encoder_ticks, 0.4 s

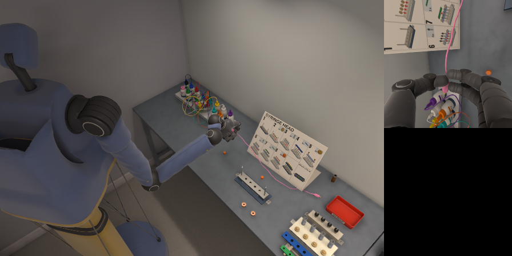R joints 7 3 55 114 -57 -81 -133, 584 -708 178, 48 -36 -80, -56 57 -59, 0, tips 0 -11 158, 15 6 159, -15 11 161. Torso joints 928. Base. Camera -585 -845 1402, 67 24 -70, 23 -97 -10
2122,2085,2672,3346,1395,1126,539,0,0,-11,158,15,6,159,-15,11,161,928,0,0,2048

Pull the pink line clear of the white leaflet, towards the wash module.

1963,2096,2620,3460,1584,1297,485,0,0,-1,153,15,0,156,-15,1,156,929,0,0,2048
